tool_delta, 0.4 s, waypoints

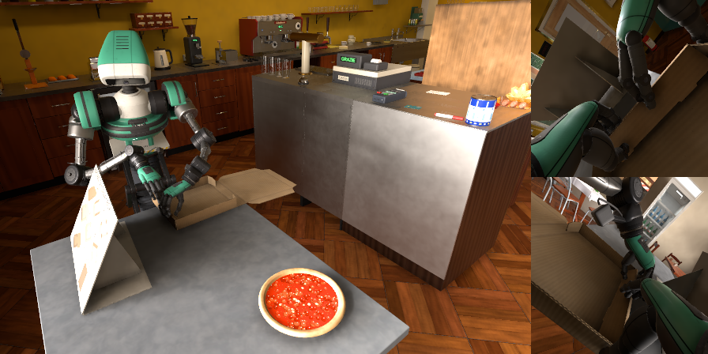R -468 707 1228, 13 98 -14, 65 -19 -73, 96, tips 15 -9 123, 21 106 124, 5 103 126, -13 108 121, -28 104 102. L -389 717 1109, -10 94 -33, 85 25 46, 23, tips 15 -31 123, 21 -69 125, 4 -69 125, -13 -68 122, -28 -67 109. Base. Camera 1532, -1 46 89, 100 3 0

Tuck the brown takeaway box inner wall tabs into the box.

R498500503501500500499t500501501i500499500m498505500r501496501l500500500 L501503504500500500504t500505501i499501500m500501500r500498500l500500500 B500500500
